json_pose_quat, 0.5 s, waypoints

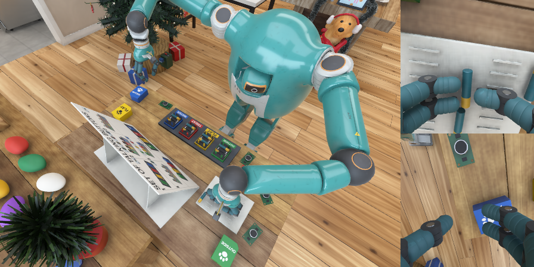R 390 -381 132, 0 1 -100, 100 -1 0, 32, tips 0 -25 145, 12 24 147, -12 25 147. L 553 229 15, -1 0 -100, 24 -97 0, 13, tips 0 15 129, 12 -15 131, -12 -15 131. Base. Camera 757 289 711, -43 -39 -82, -70 71 4
{"right": {"position": [0.390, -0.381, 0.132], "rotation": [0.002, -0.710, -0.704, -0.002], "gripper": 0.032, "thumb": [0.000, -0.025, 0.145], "index": [0.012, 0.024, 0.147], "middle": [-0.012, 0.025, 0.147]}, "left": {"position": [0.553, 0.229, 0.015], "rotation": [0.002, 0.993, 0.120, -0.003], "gripper": 0.013, "thumb": [0.000, 0.015, 0.129], "index": [0.012, -0.015, 0.131], "middle": [-0.012, -0.015, 0.131]}, "base": [0.000, 0.000, 0.000]}

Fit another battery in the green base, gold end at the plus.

{"right": {"rotation": [0.006, -0.710, -0.705, -0.001]}, "left": {"position": [0.553, 0.229, 0.011], "rotation": [0.001, 0.993, 0.115, 0.001], "gripper": 0.005, "thumb": [0.000, 0.011, 0.129], "index": [0.012, -0.010, 0.131], "middle": [-0.012, -0.010, 0.131]}}
